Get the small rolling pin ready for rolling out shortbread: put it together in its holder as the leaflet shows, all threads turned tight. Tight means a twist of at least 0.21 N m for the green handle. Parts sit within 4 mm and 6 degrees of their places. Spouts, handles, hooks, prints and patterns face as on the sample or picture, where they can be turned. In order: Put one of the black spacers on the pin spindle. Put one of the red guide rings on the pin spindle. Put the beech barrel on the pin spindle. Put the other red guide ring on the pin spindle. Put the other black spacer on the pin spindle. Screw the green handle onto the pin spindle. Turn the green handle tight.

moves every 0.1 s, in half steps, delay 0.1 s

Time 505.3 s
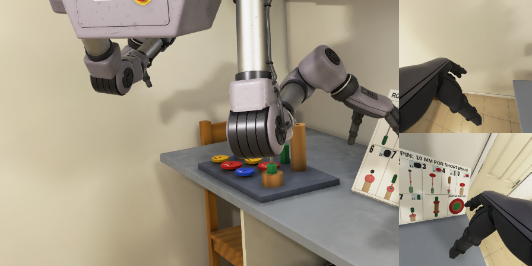C514 R588598601514597519596491472096t515488623i526605624m505606625r484606622l460602603e508572536 L452583769510599510581497441096t515512623i526395624m505394625r484394622l460398603e440561677

B484538412
B483538411
B483538412
B483539411
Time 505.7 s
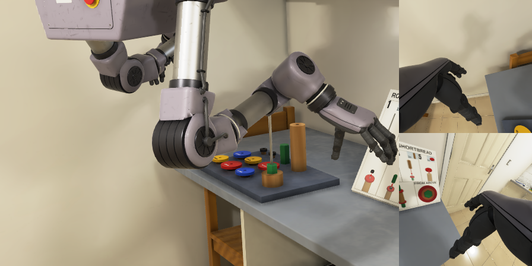C514 R570598572519597515585491448096t515488623i526605624m505606625r484606622l460602603e476572530 L481583769512599507563498422096t515512623i526395624m505394625r484394622l460398603e446561684

B483539412
B484537416
B484535418
B484535417
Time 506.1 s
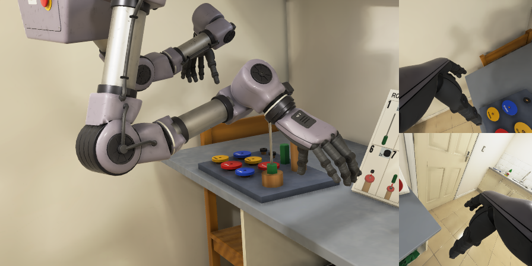C514 R545598550522597510569491428096t515488623i526605624m505606625r484606622l460602603e443572533 L509582763513599503541498409096t515512623i526395624m505394625r484394622l460398603e453561689

B485534420
B485534423
B486532426
B486530429
